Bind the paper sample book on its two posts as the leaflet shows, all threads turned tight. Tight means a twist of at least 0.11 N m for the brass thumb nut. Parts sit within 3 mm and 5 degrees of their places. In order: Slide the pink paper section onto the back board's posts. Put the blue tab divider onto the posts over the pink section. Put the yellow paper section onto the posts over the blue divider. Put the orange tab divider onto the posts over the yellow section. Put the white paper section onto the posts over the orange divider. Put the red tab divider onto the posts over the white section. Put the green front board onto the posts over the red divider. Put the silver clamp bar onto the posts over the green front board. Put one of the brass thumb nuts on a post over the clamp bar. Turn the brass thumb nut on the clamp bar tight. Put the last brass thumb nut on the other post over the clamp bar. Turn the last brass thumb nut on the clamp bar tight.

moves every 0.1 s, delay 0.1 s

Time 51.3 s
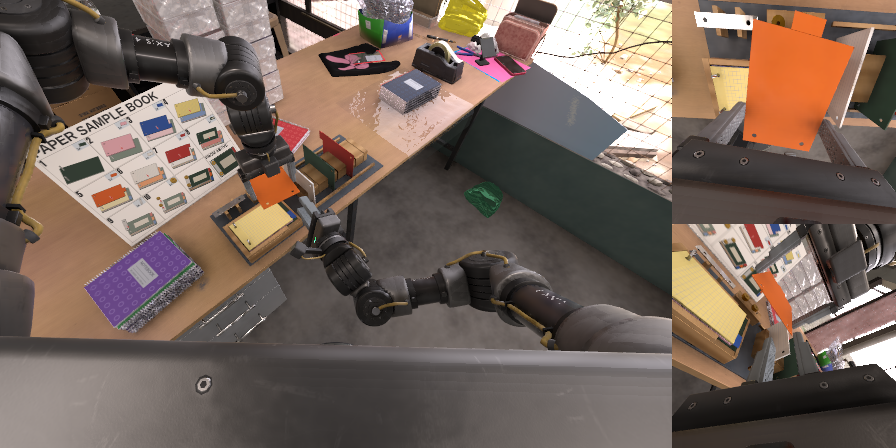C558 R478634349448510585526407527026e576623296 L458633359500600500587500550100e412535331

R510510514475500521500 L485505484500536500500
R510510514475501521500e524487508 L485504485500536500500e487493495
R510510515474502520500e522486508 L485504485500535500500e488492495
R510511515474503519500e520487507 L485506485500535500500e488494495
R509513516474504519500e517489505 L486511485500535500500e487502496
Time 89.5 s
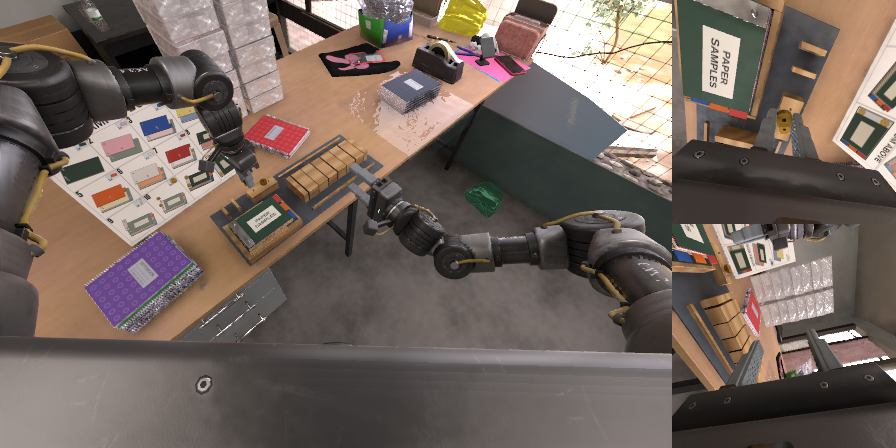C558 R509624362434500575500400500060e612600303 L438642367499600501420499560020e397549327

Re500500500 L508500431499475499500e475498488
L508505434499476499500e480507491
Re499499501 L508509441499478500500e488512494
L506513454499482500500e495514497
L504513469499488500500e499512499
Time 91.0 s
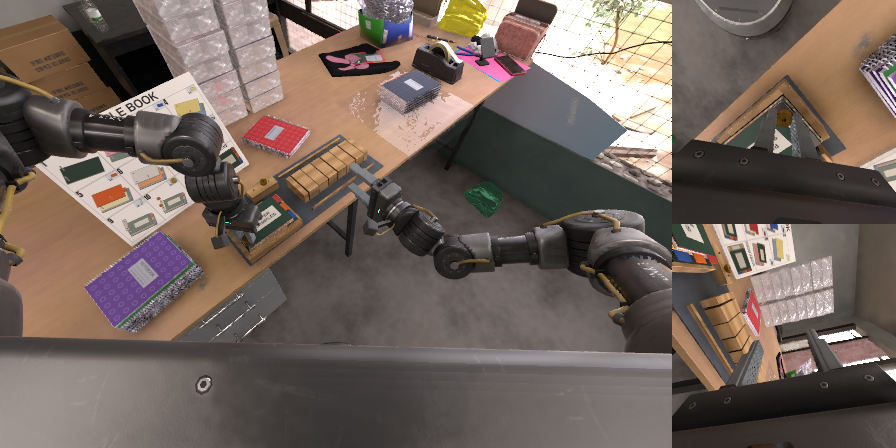C558 R509624362434500575500400500060e612600304 L442649331500600500401500517020e388555323

L500505500
L500503500
hold
hold
L500501500500525500500
L500501500500550500500
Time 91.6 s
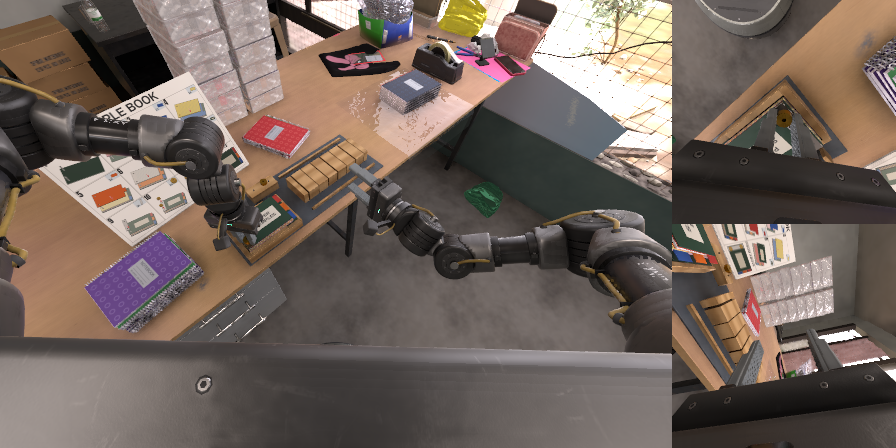C558 R509624362434500575500400500060e611600304 L442651331500600500401500517020e389556323

L500501500500565500500e502493502
L500501500500567500500
L500501500500568500500
L500501500500567500500
Re500500500 L500501500500566500500e503493502
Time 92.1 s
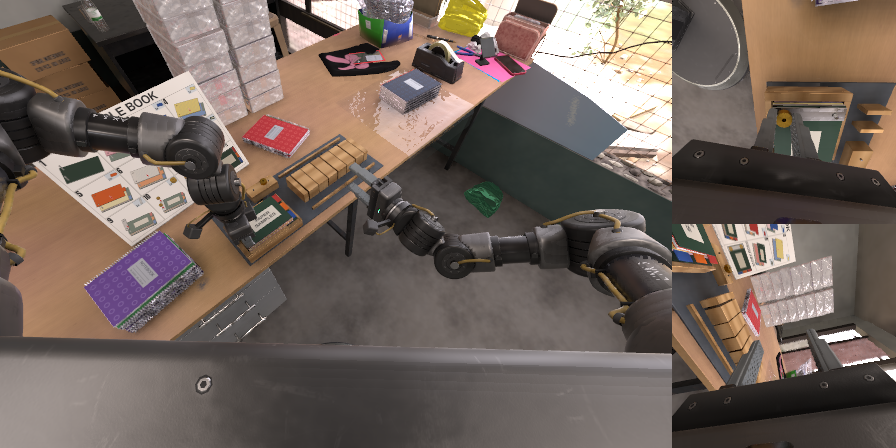C558 R509623362434500575500400500060e612600304 L442651331500600500469500595020e390553324

L500501500500567500500
L500501500500567500500
L500501501500567500500e502493502
L500501501500566500500
L500501501500567500500
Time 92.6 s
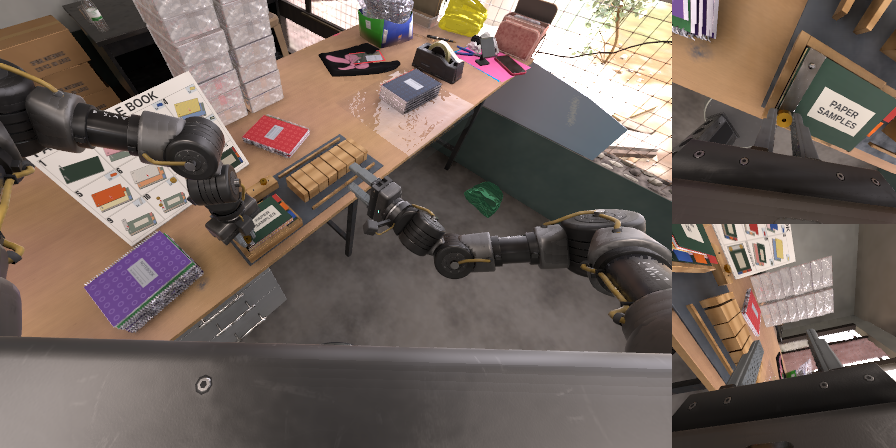C558 R509623362434500575500400500060e612600304 L443650331500600500572500569020e391549325

L500501501500567500500e504494502
L500501501500566500500
L500501501500567500500
L500501501500567500500e505495502
L500501501500567500500
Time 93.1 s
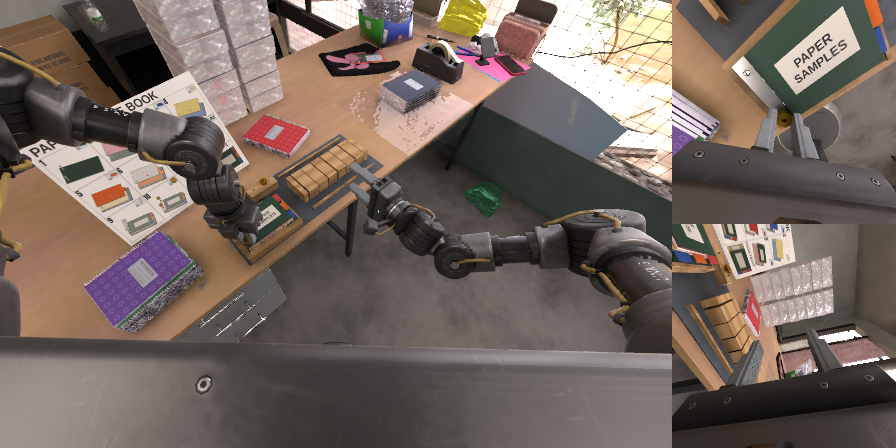C558 R509623362434500575500400500060e612600304 L442651331500600500597500476020e392547325

L500501500500567500500e500502500
L500501500500567500500
L500501500500566500500
L500501500500567500500
L501501500500567500500e500502500
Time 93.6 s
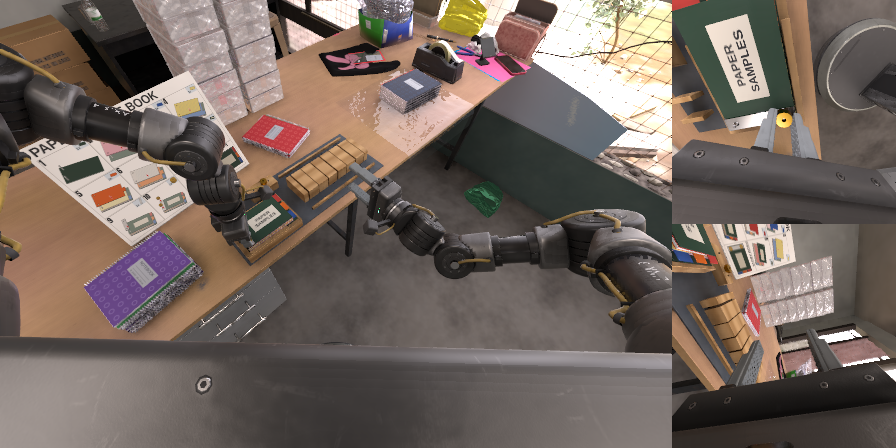C558 R509623362434500575500400500060e612600304 L442651331500600500509500400020e393546325

L501501500500566500500
L500501500499562500511
L500501500499542500500
hold
hold
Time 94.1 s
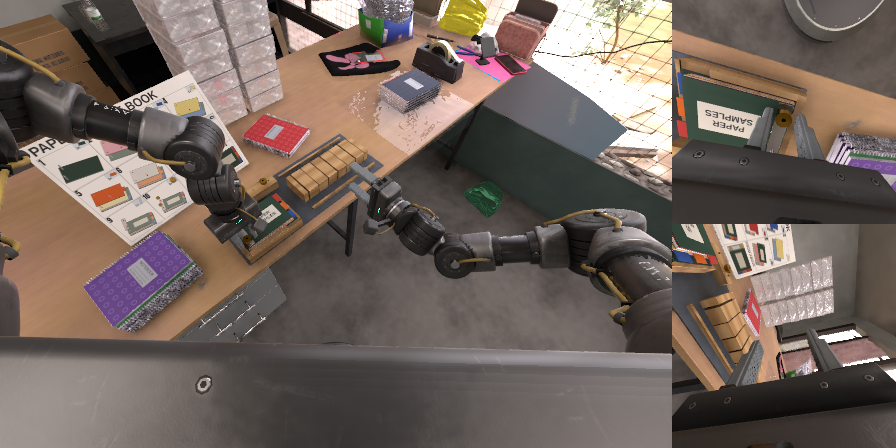C558 R509623362434500575500400500060e612599304 L442651331500600500428500431031e393546325

L500500500500500500500
hold
hold
L500500500500476500500
L500500500500452500500
L500500500500436500500
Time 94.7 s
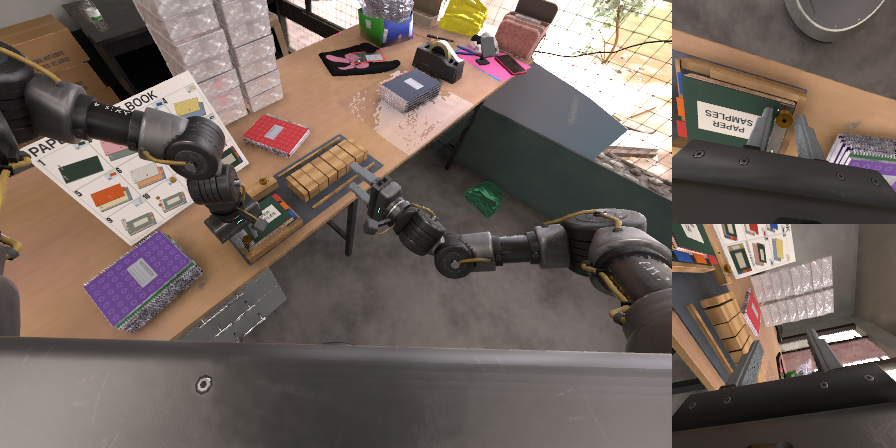C558 R509623362434500575500400500060e612599304 L442651331500600500439500420031e393546325

L500499500501436500500
L500500499501435500500
L500500500500435500500e497504499
L500500500500435500500
L500499500500436500500
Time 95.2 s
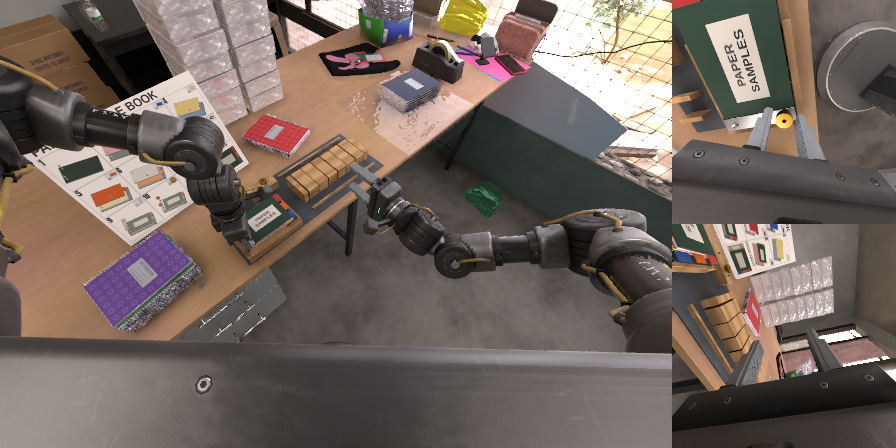C558 R509623362434500575500400500060e612599304 L442651331500600500552500414031e391550324

L500500499500435500500
L500500500500436500500
L499500500500436500500e500505499
L500500500500435500500
L500500500500435500500
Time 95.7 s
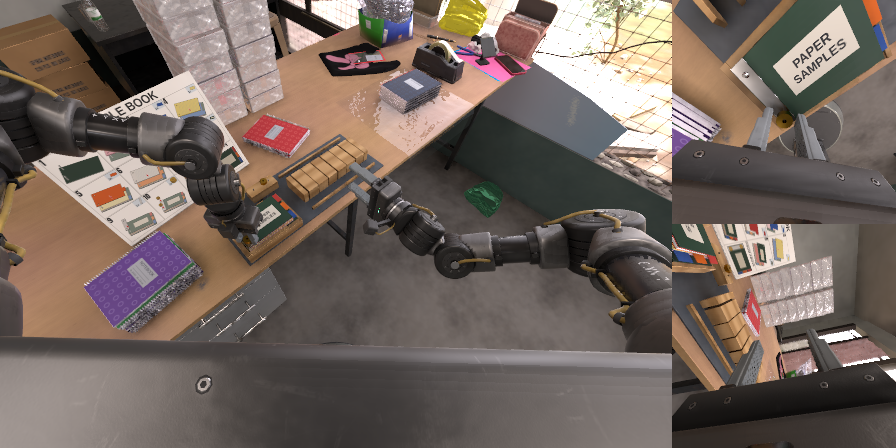C558 R509623362434500575500400500060e612600304 L442651331500600500600500506031e389554323

L500500500500435500500
L500500500500435500500e501503500
L500499500500435500500
L500499500500435500500
L501499500500436500500
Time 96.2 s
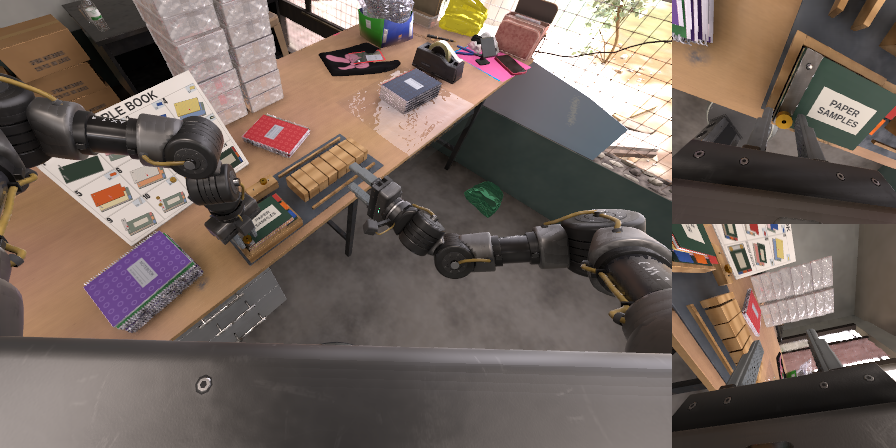C558 R509623362434500575500400500060e612599304 L442650331500600500550500587031e388555323

L500500500500436500500e502498501
L500500499500435500500e503494502
L500500500500435500500
L500500500500435500500
L500500500499434500500e498503499
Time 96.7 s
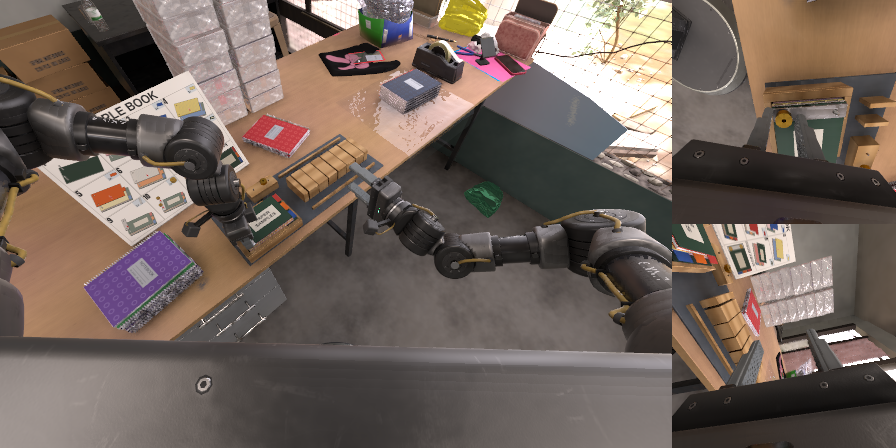C558 R509623362434500575500400500060e612600304 L442650331500600501438499578031e388556323

L500500500499438500469
L500500500500460500500
L500500499500482500500
hold
L500500499500504500500
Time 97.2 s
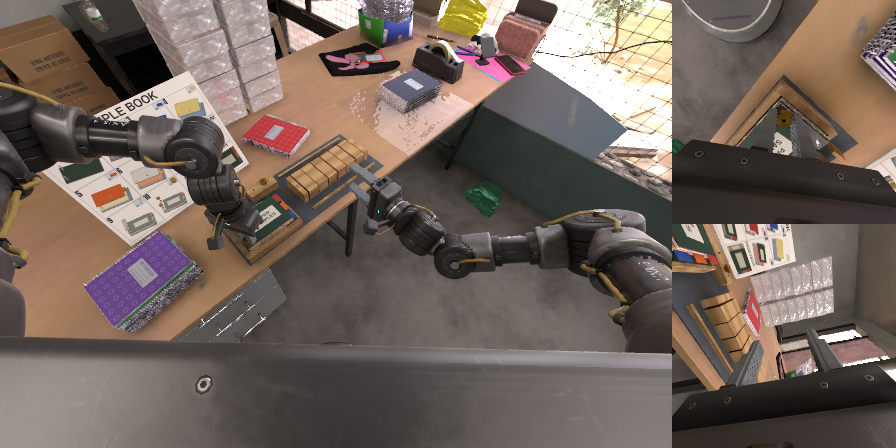C558 R509623362434500575500400500060e612600304 L442651331500600500405500530020e388558322

L500500500500526500500
L500500500500549500500
L500500500500563500500e503493502
L500500500500566500500
L500500500500567500500
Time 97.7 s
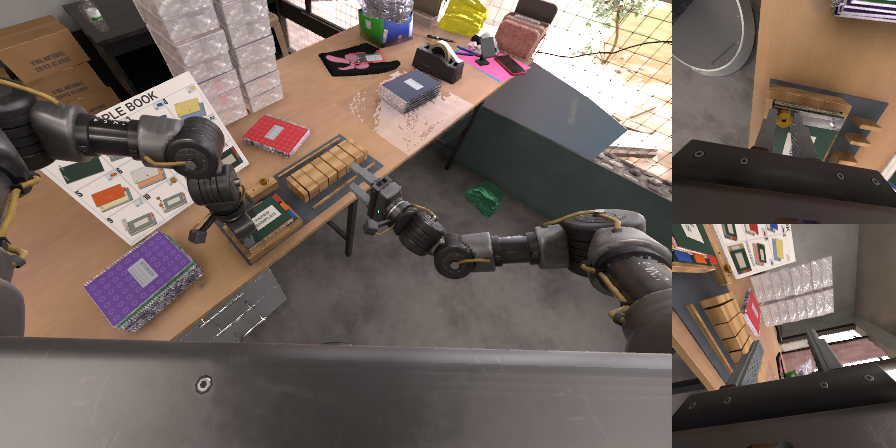C558 R509623362434500575500400500060e612600304 L443651331500600500442500582020e388557323

L500500500500567500500
L500500500500567500500e503493502
L500500500500566500500
L500500500500566500500
Re499500500 L500500501500567500500e502493501
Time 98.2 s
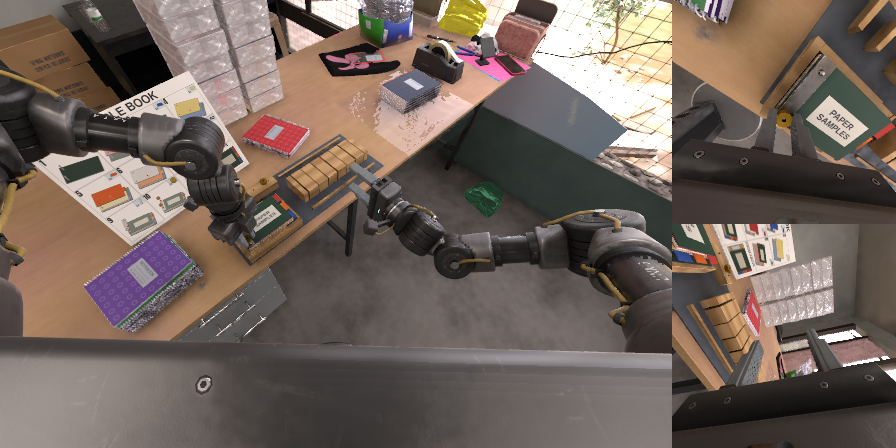C558 R509623362434500575500400500060e612600304 L443651331500600500548500588019e390553324

L500500501500566500500
L500500501500567500500
L499500500500567500500e502492502
L499500500500567500500
L500500500500567500500
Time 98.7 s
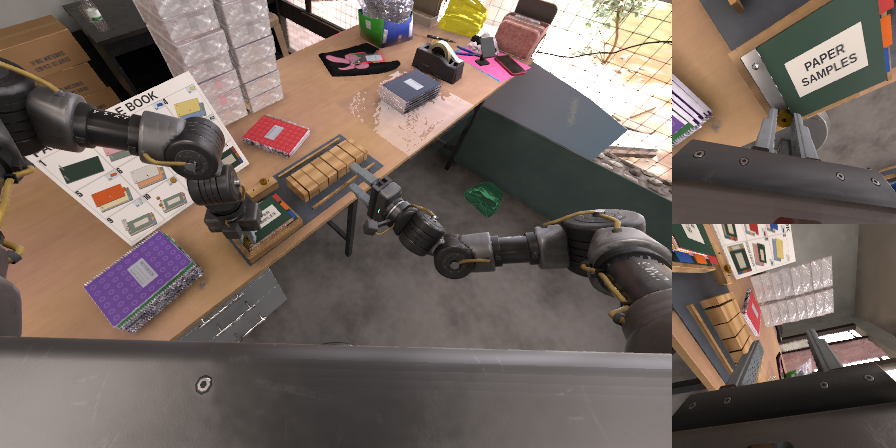C558 R509623362434500575500400500060e612599304 L443651331500600500600500494019e391550324

L500500500500567500500
L500500500500567500500e503491502
L500500500500566500500
L500500500500567500500
L500500500500567500500
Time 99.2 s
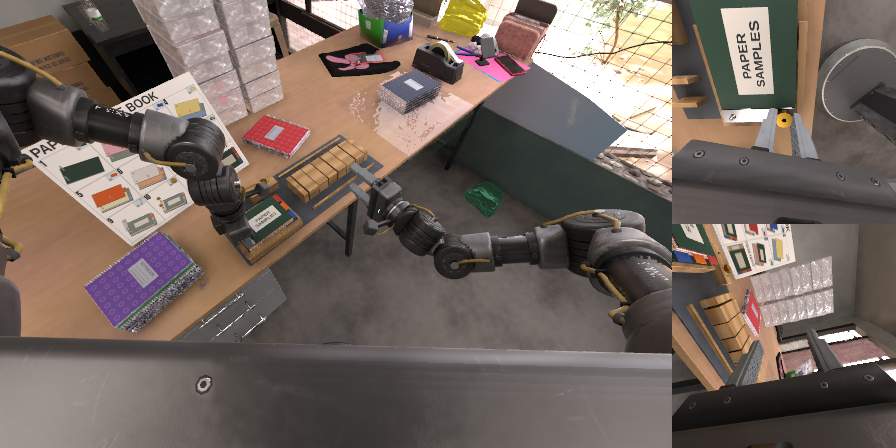C558 R509624362434500575500400500060e612600304 L442651331500600500538500408019e393547325

L500500500500567500500e500501500
L500500500500563500500
L500500500500542500500
L500500500500519500500
hold
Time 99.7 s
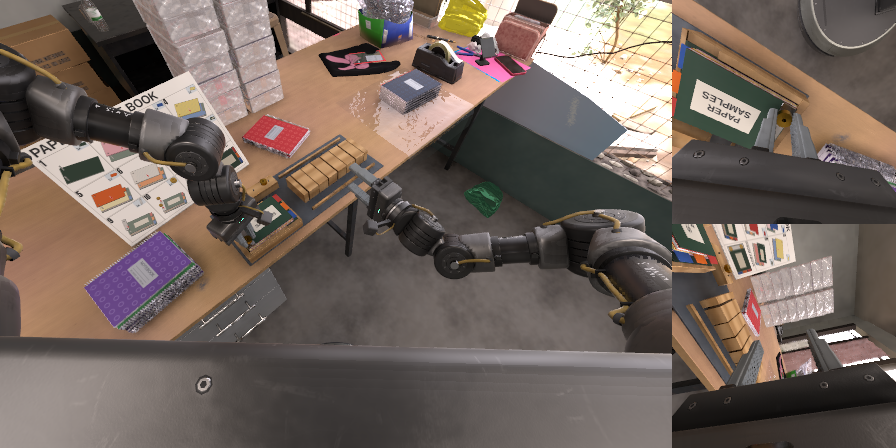C558 R509624362434500575500400500060e612600304 L442651331500600500450500414019e393547325

hold
L500500499500500500512
hold
hold
L500500500
L500500500500496500500
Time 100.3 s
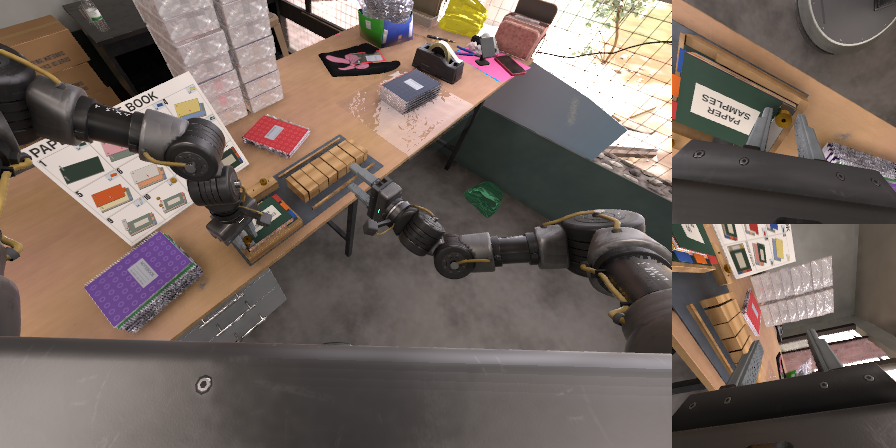C558 R509624362434500575500400500060e612600304 L442651331500600500448500414031e393547325

L500500500500476500500
L500500500500454500500
L500500500500440500500
L500500500500437500500
L500500500500437500500
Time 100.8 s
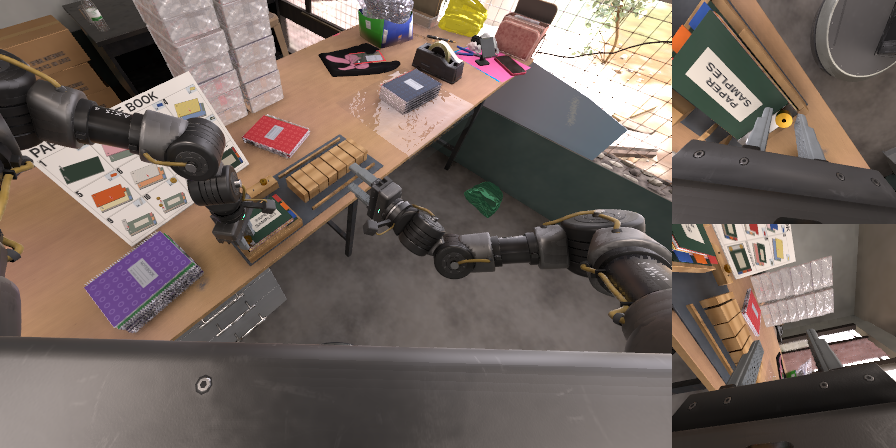C558 R509624362434500575500400500060e612600304 L442651331500600500496500400031e392549325

L500500500500436500500e498505499
L500500500500437500500
L500499500500437500500
L500500500500437500500
L500500500500436500500e498503499
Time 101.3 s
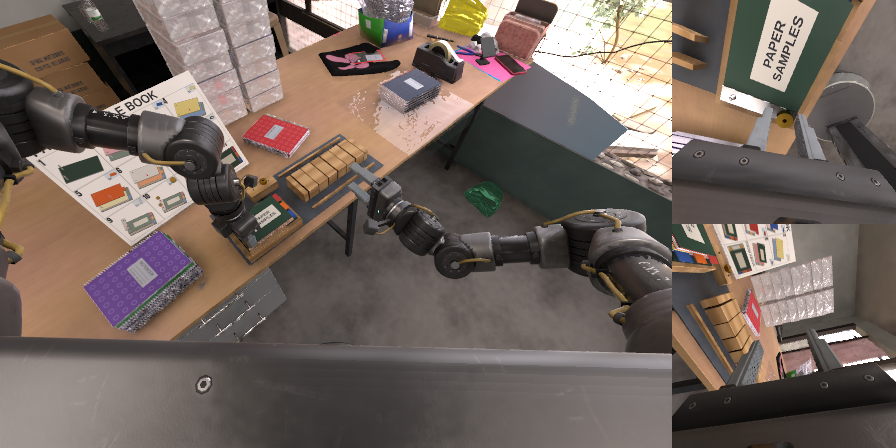C558 R509623362434500575500400500060e612599304 L442651331500600500591500458031e390552323

L500500499500436500500
L500500500500436500500
L500500500500437501500
L500500500500437501500
L501500499500436500500e499505499
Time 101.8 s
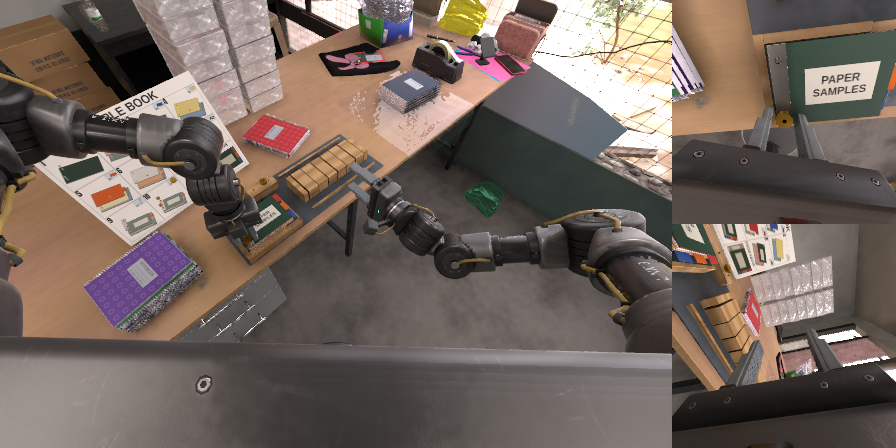C558 R509623362434500575500400500060e612600304 L442651331500600500586500551031e389554323

L500500500500437500500
L500500500500436500500
L500500500500436500500e499505499
L500500500500436500500e502493502
L500500500500437500500
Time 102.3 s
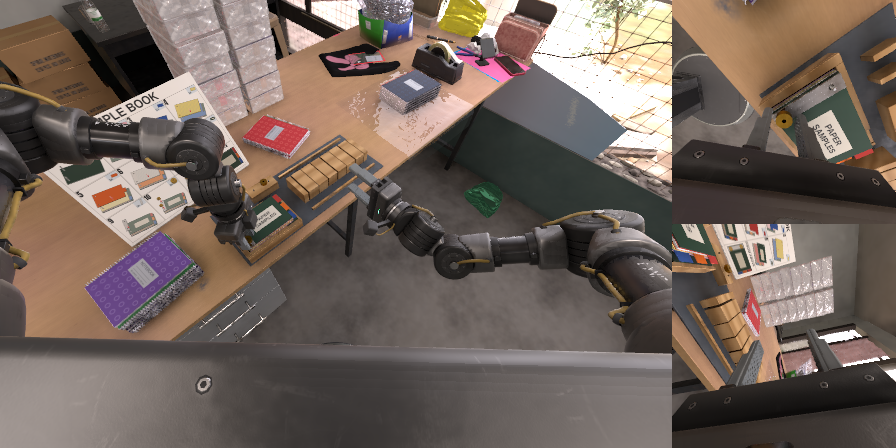C558 R509624362434500575500400500060e612600304 L442652331500600500496500600031e388558322

L500499500500436500500
L500499499500440500469e499503499
L500500500500460500500
hold
hold
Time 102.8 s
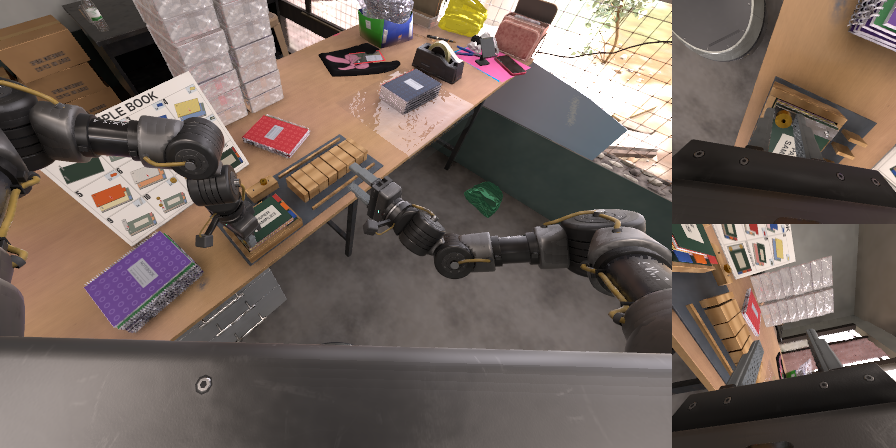C558 R509623362434500575500400500060e612600304 L443651331500600500415500552020e389557323

L500500500500504500500
L500500500500525500500
L500500500500548500500
L500500500500563500500e503493502
L500501500500566500500
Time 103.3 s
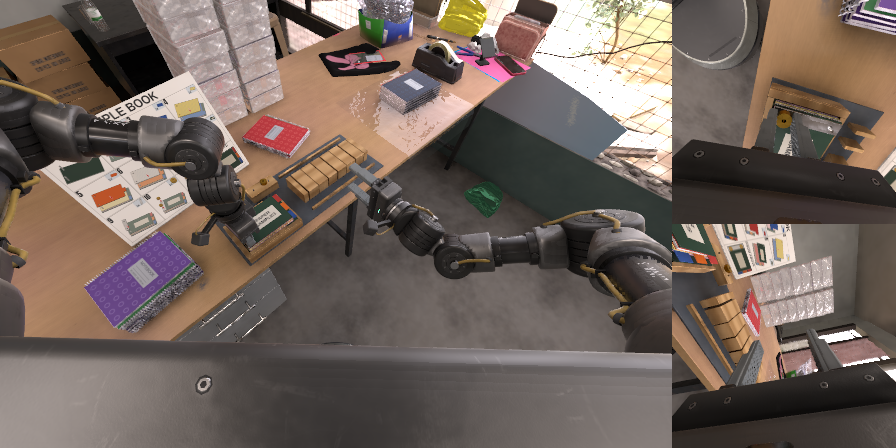C558 R509624362434500575500400500060e612600304 L442651331500600500442500581019e389556323

L500501500500567500500
L500501500500566500500
L500501500500567500500e503493502
L500501500500567500500
L500501499500567500500
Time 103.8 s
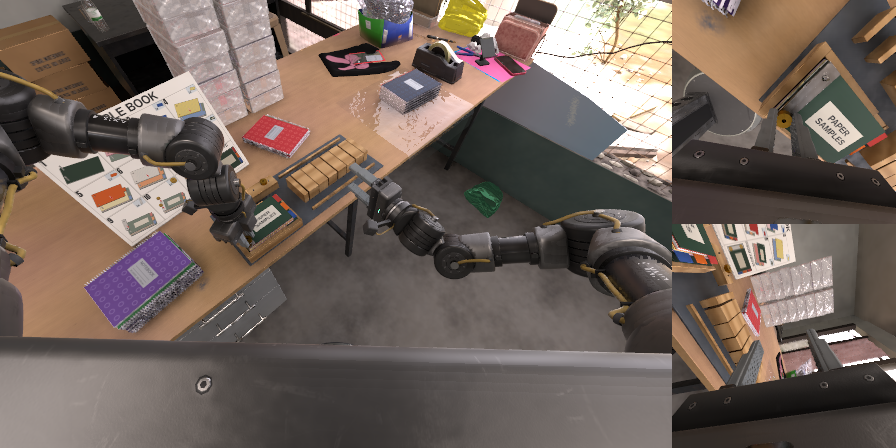C558 R509623362434500575500400500060e612600304 L442651331500600500538500593019e389553323

L500501499500566500500
L500501499500566500500e504492503
L500501499500567500500
L500501499500567500500
L500501499500567500500
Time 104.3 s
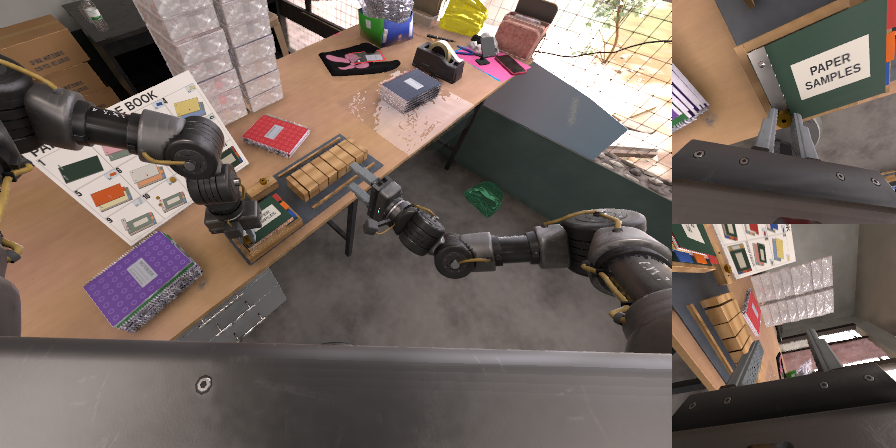C558 R509623362434500575500400500060e612599304 L442650331500600500600500494019e391549324

L499501500500567500500e504494502
L499501500500567500500
L499501500500567500500
L500501500500567500500e504492502
L500501500500567500500e502499501
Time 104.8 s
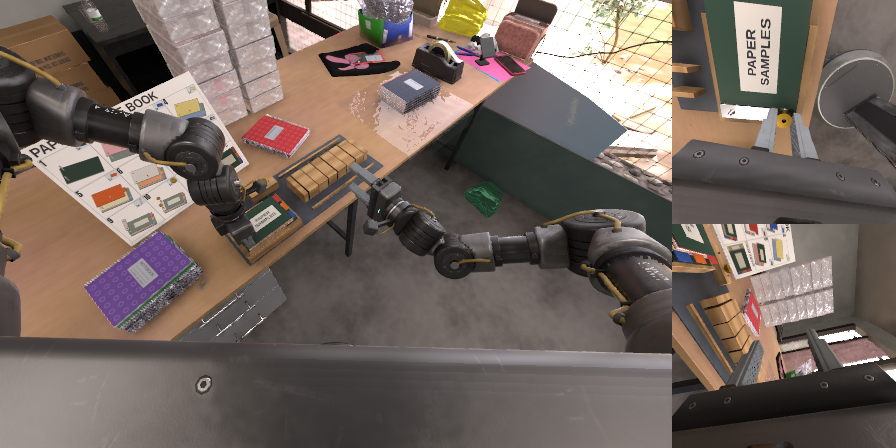C558 R509623362434500575500400500060e611600304 L442651331500600500538500408019e393546325

L499501500500567500500
L499501500500567500500
L499501500500563500500
L500501500500543500500
hold
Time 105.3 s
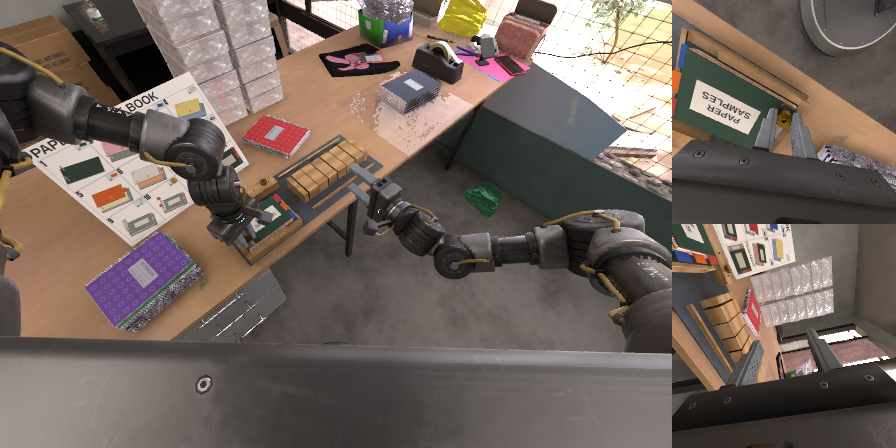C558 R509624362434500575500400500060e611600304 L442651331500600500436500423019e394546326

hold
L500501500500500500500
hold
L500501500500500500512
hold
hold
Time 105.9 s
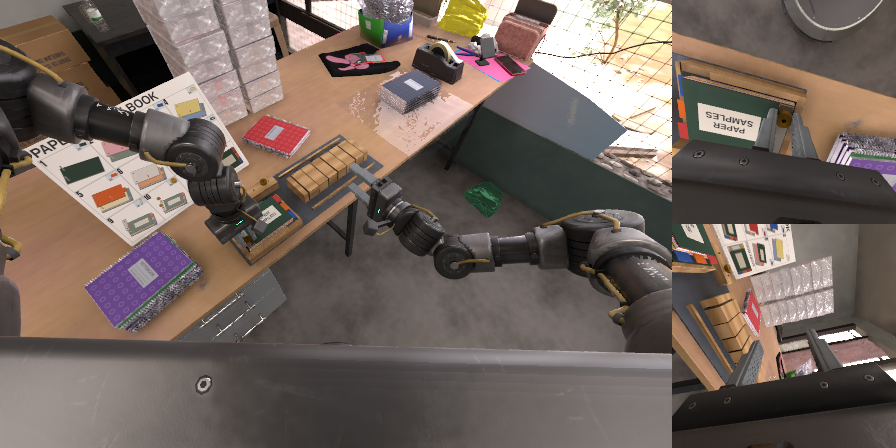C558 R509624362434500575500400500060e611600304 L443651331500600500430500428024e394546326

hold
L500499500500487500500
L500499500500464500500
L500500500500445500500
L500500501500437500500
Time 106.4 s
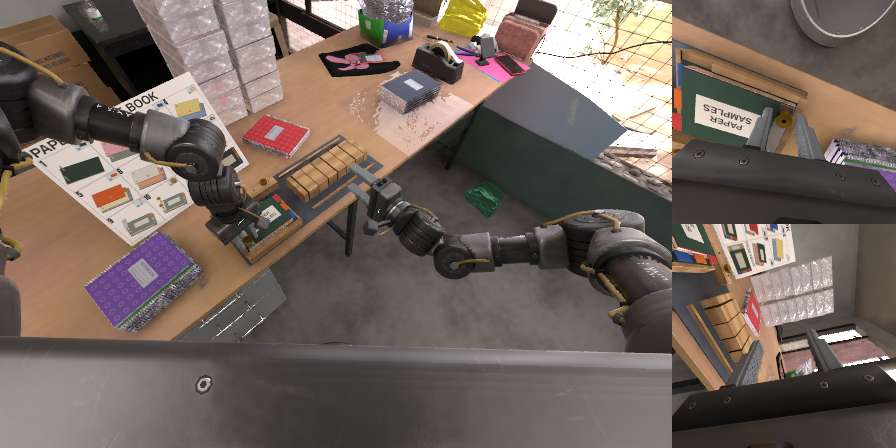C558 R509624362434500575500400500060e611600304 L442652331500600500454500411031e393548325

L499500500500437500500
L500500500500436500500e496505499
L500500500501436500500
L500500500500437500500
L500500499500436500500
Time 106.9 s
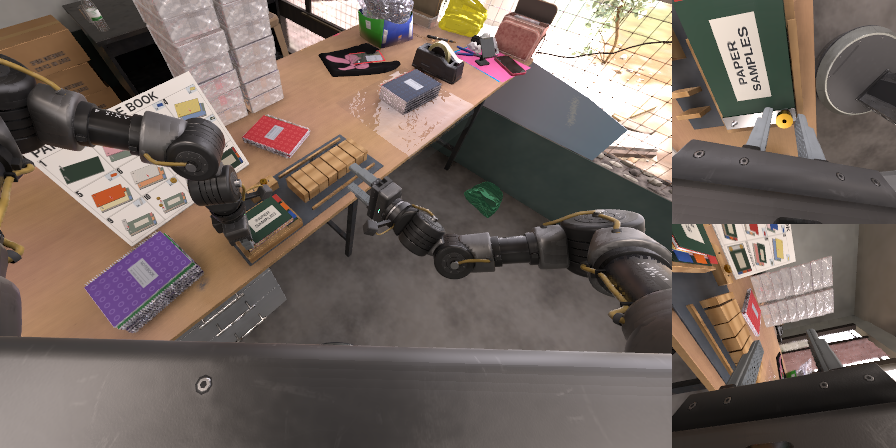C558 R509624362434500575500400500060e612600304 L442651331500600500556500417031e391551324

L500500499500436500500e499506499
L500500500500437500500
L500500500500437500500
L500500500500436500500e499505499
L500500500500436500500
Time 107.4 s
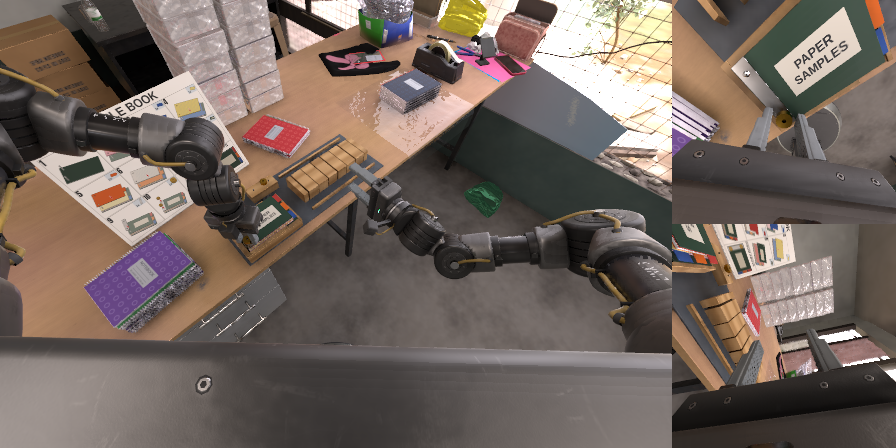C558 R509623362434500575500400500060e612600304 L442651331500600500600500498031e389553323

L500500500500436500500
L500500500500437500500
L500500500500436500500e501503500
L500500500500436500500
L500500500500436500500
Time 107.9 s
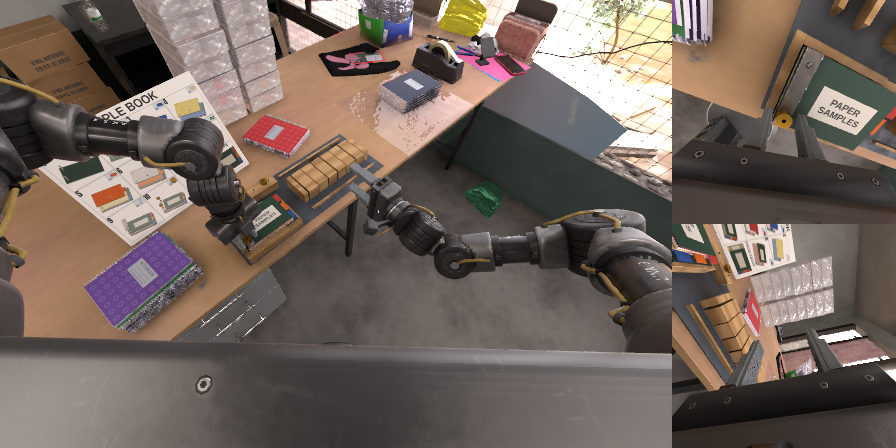C558 R509623362434500575500400500060e612600304 L442651331500600500550500587031e389556323

L500499500500436500500
L500500500500436500500e500500500
L500500499500436500500e503494502
L500500500500449500469
L501500499499472500500
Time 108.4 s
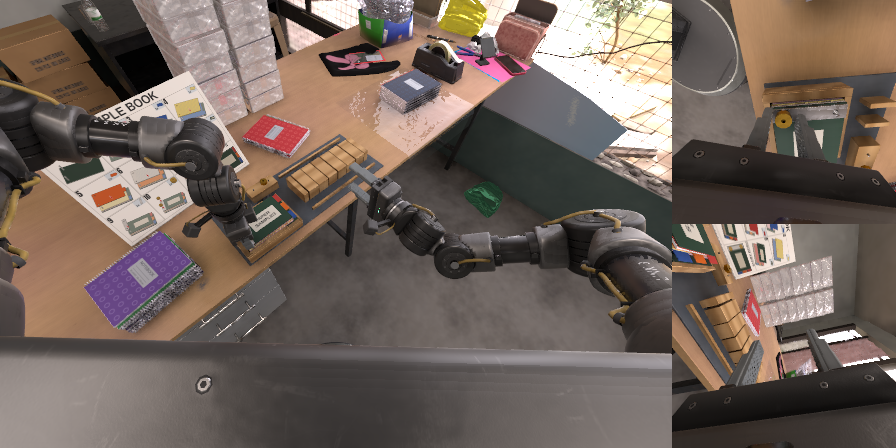C558 R509623362434500575500400500060e612600304 L442652331500600501447499585031e389557323

L500500500499491500500
L500500500
L500500500500514500500
L500500500500538500500
L500500500500557500500e503493502
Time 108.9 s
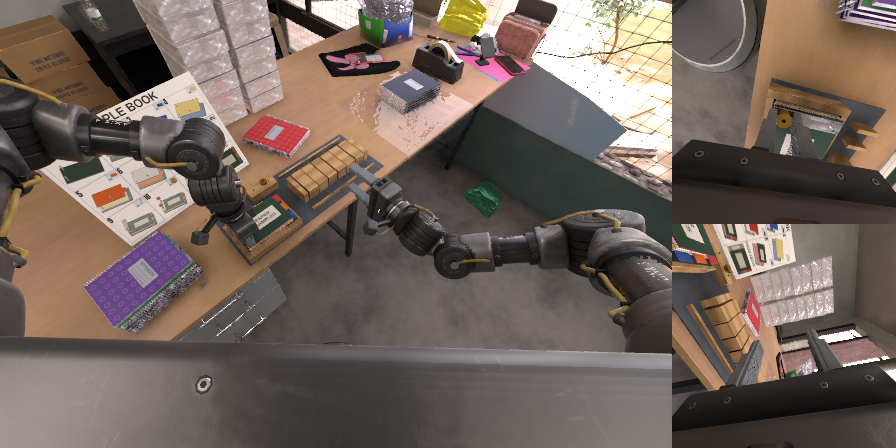C558 R509624362434500575500400500060e612600304 L442651331500600500432500573019e389556323

L500500500500565500500
L500500500500567500500
L500500500500567500500e501494501
L500500500500566500500
L500500500500567500500
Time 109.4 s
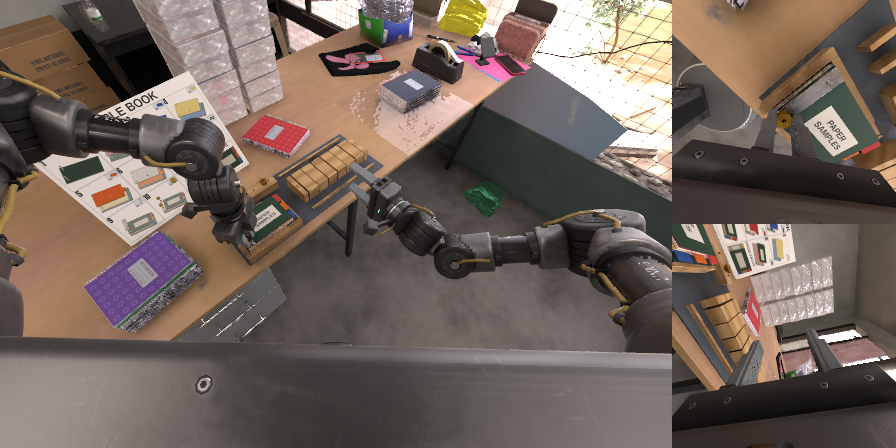C558 R509624362434500575500400500060e612600304 L443652331500600500539500592019e390553324

Re500500501 L500500500500567500500e503492502
L500500500500567500500
L500500500500567500500
L500500500500567500500
Re500500500 L500500500500568500500e505492502
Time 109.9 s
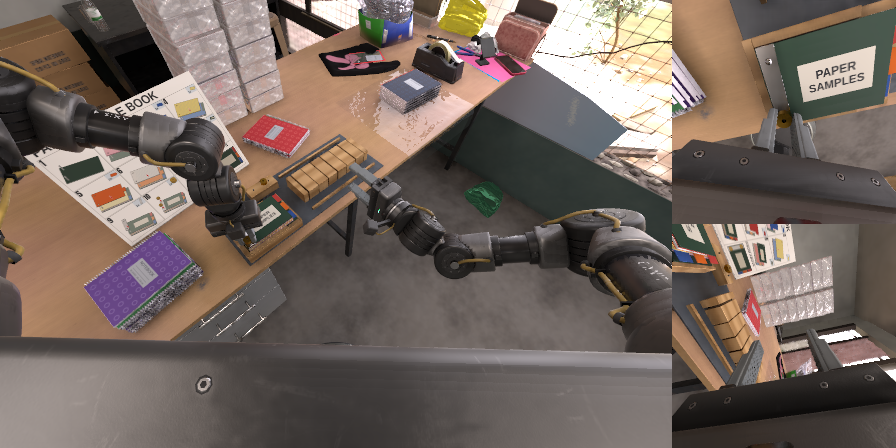C558 R509623362434500575500400500060e611599304 L442651331500600500599500517019e391550324

L500500500500568500500
L500500500500567500500
L500500500500566500500
L500500500500567500500
L500500500500567500500e500501500
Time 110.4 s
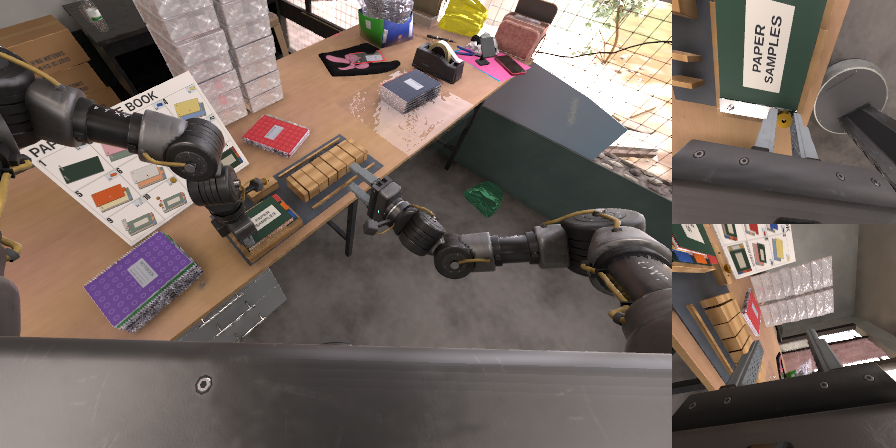C558 R509623362434500575500400500060e612599304 L442651331500600500548500412019e393547325

L500499500500567500500
L500499500500567500500
L500500500500567500500
L500500500501567500500
L500499500500554500500e505493502
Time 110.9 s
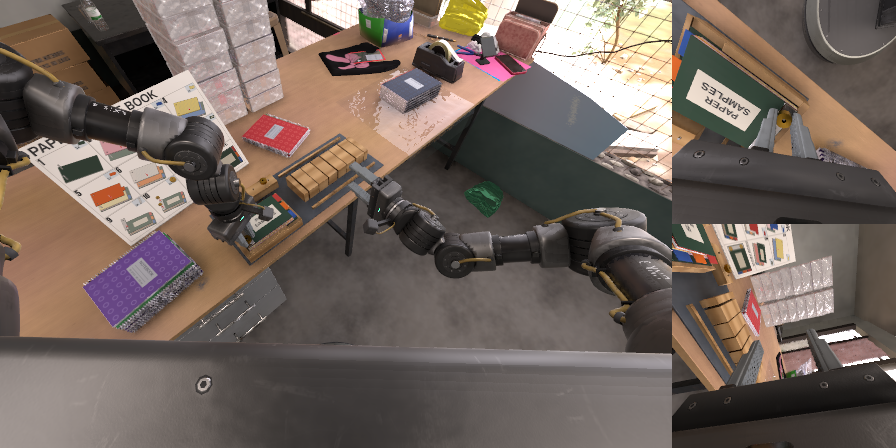C558 R509623362434500575500400500060e612599304 L442651331500600500442500418019e393546325

L500499500500530500500
L500499500500511500500
hold
hold
hold
hold
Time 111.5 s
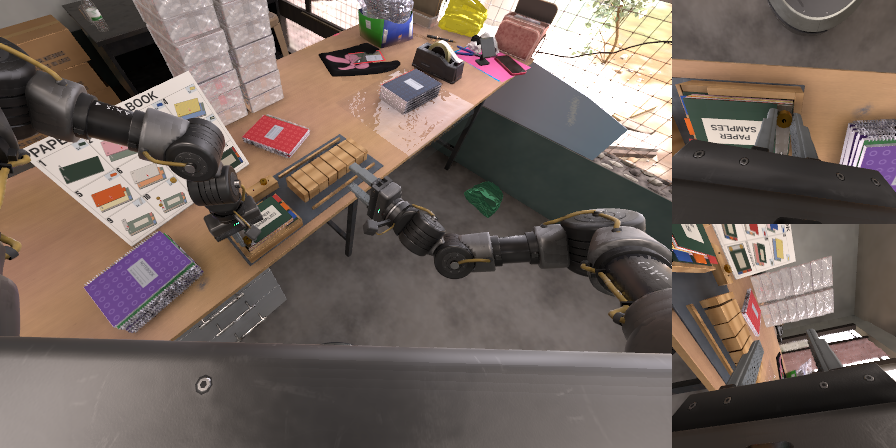C558 R509623362434500575500400500060e612599304 L442651331500600500417500445019e394545326

hold
hold
hold
L500499500500501500516
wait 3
L500493500500499500500
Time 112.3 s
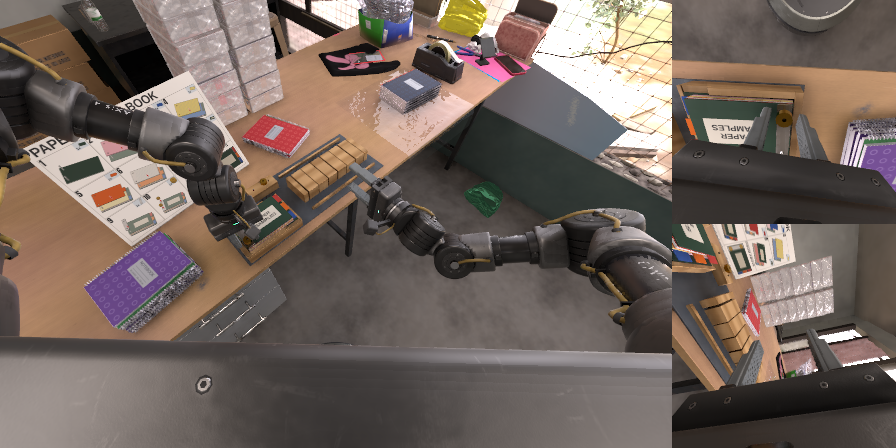C558 R509623362434500575500400500060e612599304 L442651331500600500416500445035e394545326

L500482501500497500500
L501477505500486500500
L501483512500468500500
L500491518500452500500
L500497522500444500500e502501501
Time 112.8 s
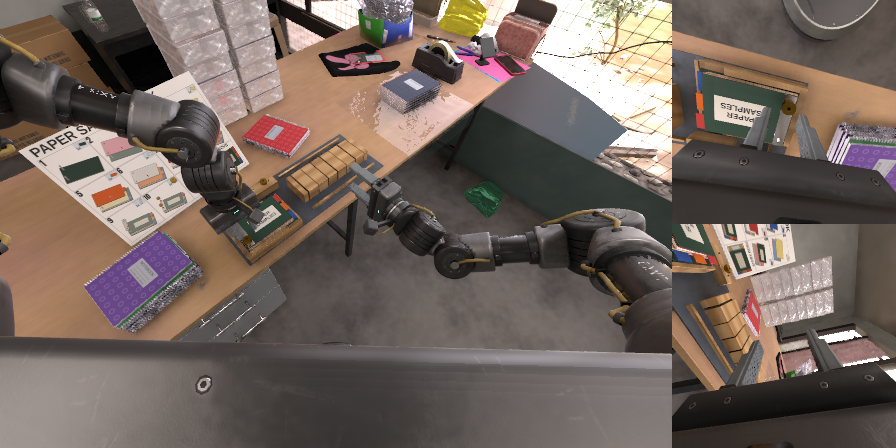C558 R509623362434500575500400500060e611599304 L443644334500600500435500424035e393540325

L500500523500442500500e503502502
L501500523500441500500
L501500522500441500500
L500500522500440500500
L500500522500441500500
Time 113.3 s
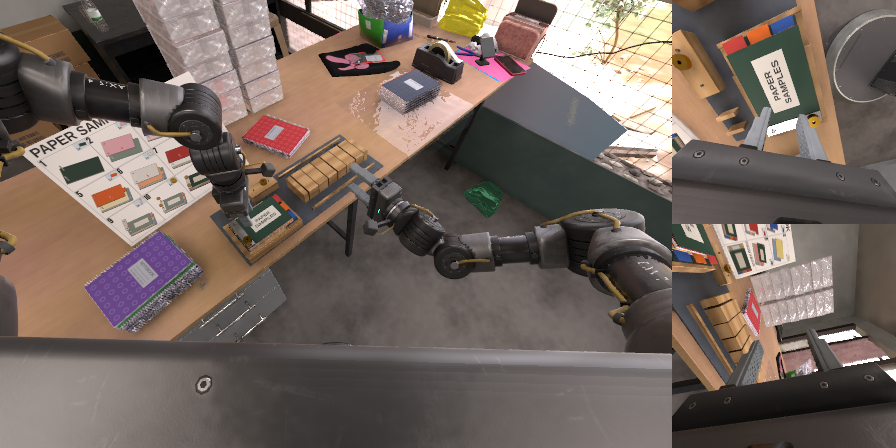C558 R509624362434500575500400500060e611600304 L443644345500600500527500404035e394543326

L500500523500441500500
L501500523500441501500
Re501500500 L501500523500441501500e508507504
L501500523501441501500e509506505
L500500523501440500500
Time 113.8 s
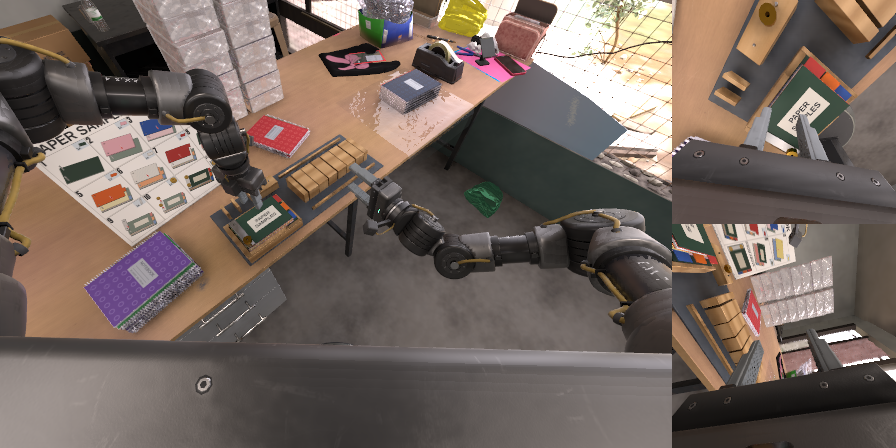C558 R509623362434500575500400500060e612599304 L443644357500600500598500480035e397548327

L500499522501441500500
L500500522500441500500e511505505
L501500522500441500500e514501506
L501500523500441500500e515500505
L501499523501441500500e515501506
